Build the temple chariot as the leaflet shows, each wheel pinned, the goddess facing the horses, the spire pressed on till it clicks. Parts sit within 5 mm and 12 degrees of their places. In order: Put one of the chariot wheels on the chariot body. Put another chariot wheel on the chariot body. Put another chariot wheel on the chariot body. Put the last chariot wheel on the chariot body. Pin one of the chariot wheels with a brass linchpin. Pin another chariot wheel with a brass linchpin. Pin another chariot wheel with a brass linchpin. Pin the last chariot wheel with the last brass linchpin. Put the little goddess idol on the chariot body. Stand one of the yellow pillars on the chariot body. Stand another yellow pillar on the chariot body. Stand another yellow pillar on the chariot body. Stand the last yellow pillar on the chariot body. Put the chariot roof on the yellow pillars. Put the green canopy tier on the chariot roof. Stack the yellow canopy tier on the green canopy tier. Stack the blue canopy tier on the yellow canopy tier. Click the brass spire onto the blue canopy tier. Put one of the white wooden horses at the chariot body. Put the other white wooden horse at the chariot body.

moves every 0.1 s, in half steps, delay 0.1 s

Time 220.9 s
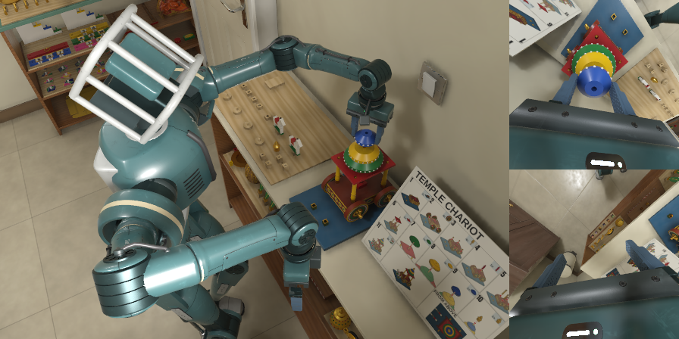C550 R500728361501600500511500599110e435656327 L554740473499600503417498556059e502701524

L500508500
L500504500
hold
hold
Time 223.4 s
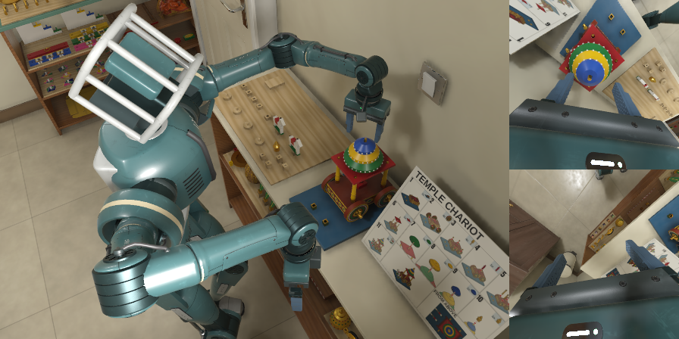C550 R500728361501600500511500599110e436656327 L551737475499600501417498556072e501700527

L435490556487496506500
L422512568485494504462e437516599
L419530573485492504500
L417544574488490503500
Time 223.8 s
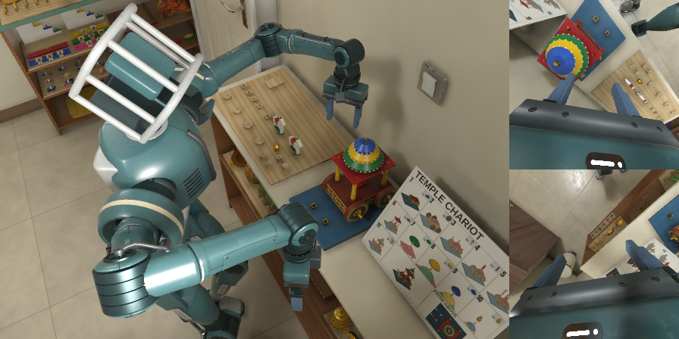C550 R500728361500600500511500599110e436656327 L537736488496600491415501552064e492701543

L417552574492490502500
L421556573496492501500
L425560572500494500500
L429566571503496497500
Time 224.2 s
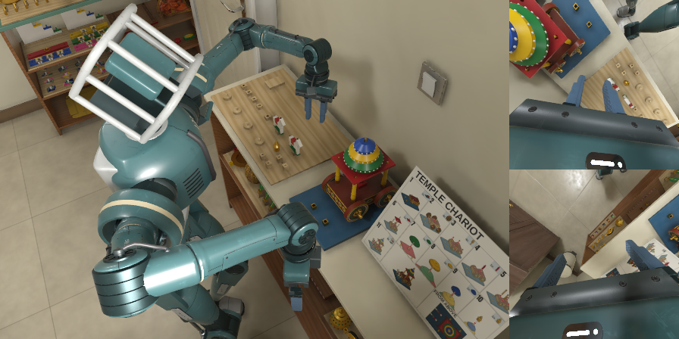C550 R500728361501600500511500599110e436656327 L519748504496599486412503547034e471707562

L431570570507500496500
L432572567510502497500
L434578567512506499500
L437584564514510498500
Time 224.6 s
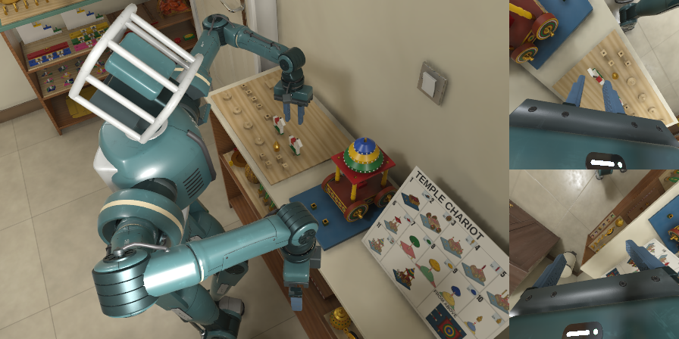C550 R500728361501600500511500599110e436656327 L504763518499600491412503547034e449708572

L442588560515514500500
L450588552513514501500
L461588538509510502500
L476576524504506501500
